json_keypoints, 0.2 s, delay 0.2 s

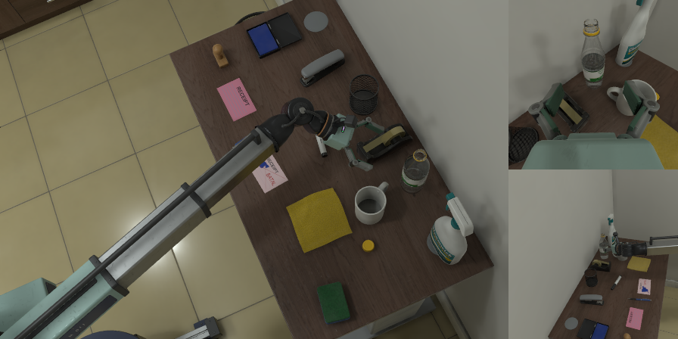R 1057 158 168, 66 -60 -44, -67 -74 0, 96. Camera 695 -392 1668, 4 39 -92, 91 -39 -13
{"arm": {"points": [977.5, 230.4, 221.1, 1096.3, 200.8, 168.4, 1018.3, 115.0, 168.4]}}

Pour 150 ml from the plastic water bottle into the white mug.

{"arm": {"points": [988.3, 220.4, 212.8, 1107.2, 190.4, 160.7, 1029.3, 104.5, 161.5]}}
